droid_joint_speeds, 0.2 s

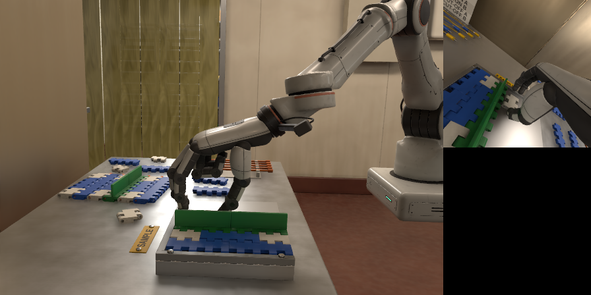R joints -47 36 85 -77 45 81, 669 470 58, 24 0 -97, 97 1 24, 53, tips 21 29 177, 34 103 178, 9 104 177, -13 59 83, -31 57 75. Torso joints 452. Base. Camera 605 1214 315, 4 -98 -19, -100 -5 2

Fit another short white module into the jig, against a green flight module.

[0.08, 0.13, -0.20, 0.06, -0.04, -0.11, 0.60, 0.005, -0.003, 0.000, 0.000, 0.005, 0.000, 0.000, 0.000, 0.000, -0.004, -0.006, 0.029, 0.002, -0.001, 0.018, 0.000, 0.000, 0.000, 0.00]
